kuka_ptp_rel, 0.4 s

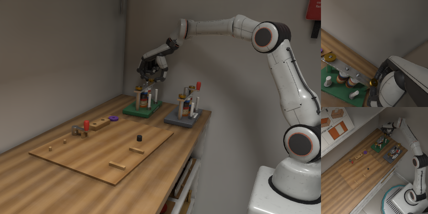R joints 25 28 69 6 61 -56, 746 -227 975, 0 -1 -100, 100 9 0, 13, tips 24 41 155, 25 89 157, 9 62 105, -14 57 93, -30 56 84. Torso joints 363. Base. Camera 168 930 1276, 39 -87 -31, -90 -43 9

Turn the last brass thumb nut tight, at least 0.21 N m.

PTP_REL {A1 -4.05, A2 -4.05, A3 5.99, A4 -14.79, A5 -9.22, A6 33.39}
GRIP(0.0)
SET_thumb({thumb_x 0.1, thumb_y 6.2, thumb_z -1.5})
SET_index({index_x 0.7, index_y -6.3, index_z -2.3})
SET_middle({middle_x 0.1, middle_y -0.3, middle_z -6.3})
SET_ring({ring_x 0.1, ring_y -0.2, ring_z -5.6})
SET_little({little_x 0.9, little_y 1.1, little_z -4.7})
